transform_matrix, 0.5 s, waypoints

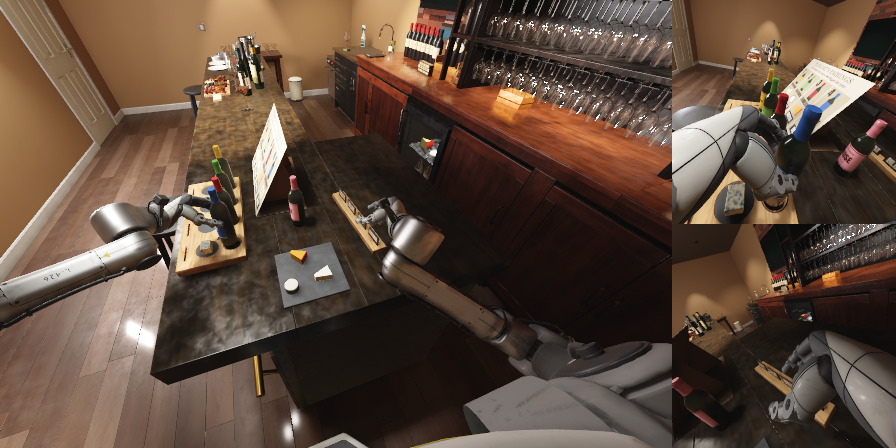R 604 -271 172, 68 46 -57, 57 -82 0, 30, tips 13 19 134, 16 83 135, 7 47 80, -11 43 71. L 751 129 146, 6 -74 -67, -100 -9 0, 40, tips 14 -22 134, 27 -79 135, 7 -78 135, -12 -47 60. Base. Head -18 44. Camera 134 -26 633, 68 -23 -69, -31 -95 0
right matrix: 0.472 0.566 0.676 0.604 0.328 -0.824 0.462 -0.271 0.819 0.004 -0.574 0.172; gripper: 0.030; thumb: 0.013 0.019 0.134; index: 0.016 0.083 0.135; middle: 0.007 0.047 0.080; ring: -0.011 0.043 0.071
left matrix: 0.060 -0.996 0.064 0.751 -0.667 -0.088 -0.740 0.129 0.742 0.002 -0.670 0.146; gripper: 0.040; thumb: 0.014 -0.022 0.134; index: 0.027 -0.079 0.135; middle: 0.007 -0.078 0.135; ring: -0.012 -0.047 0.060
base: 0.000 0.000 0.000
head: -0.320 0.763

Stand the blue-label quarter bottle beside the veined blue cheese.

right matrix: 0.473 0.577 0.666 0.605 0.335 -0.817 0.470 -0.272 0.815 0.001 -0.580 0.171; thumb: 0.013 0.018 0.134
left matrix: 0.057 -0.995 0.076 0.751 -0.631 -0.095 -0.770 0.129 0.774 -0.004 -0.633 0.113; gripper: 0.025; thumb: 0.018 -0.059 0.121; index: 0.024 -0.059 0.130; middle: 0.006 -0.060 0.129; ring: -0.011 -0.046 0.060
